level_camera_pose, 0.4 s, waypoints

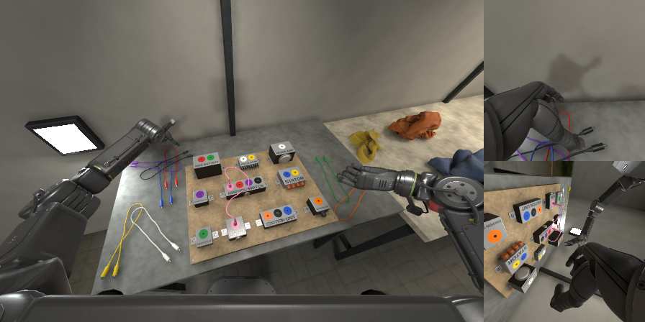R 320 401 291, -16 50 85, -98 0 -19, 23, tips 13 15 90, 13 64 92, 5 36 62, -8 33 55, -18 33 50. L -322 517 563, 31 91 28, 68 -1 -73, 51, tips 13 4 104, 13 -83 105, 5 -37 63, -8 -34 56, -18 -33 50. Base. Head 0 50. Camera 619, 0 77 64, 100 0 0
R580600323484550585402500481023t500500500i500500500m500500500r500500500l500500500 L419629391531591528568499427051t500500500i500500500m500500500r500500500l500500500 B500500500 E500500

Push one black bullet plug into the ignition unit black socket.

Rt501499501l501500499 L419649390531591529568500427051l500500499 E499500
